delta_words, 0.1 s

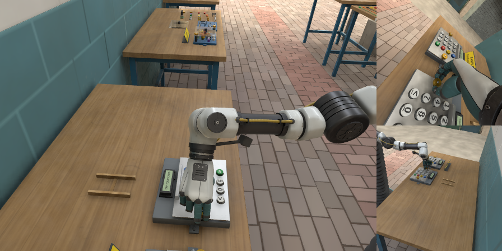R 48 563 429, 0 100 0, -14 0 -99, 23, tips 15 28 125, 24 65 125, 6 66 125, -10 40 66, -21 39 60. Base. Camera 608, 1 58 82, 100 -2 0

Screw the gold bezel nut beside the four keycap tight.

R right 0 tipaway 0 close 3t500499500i500495500m500496500r500500500l500500500 B500500500
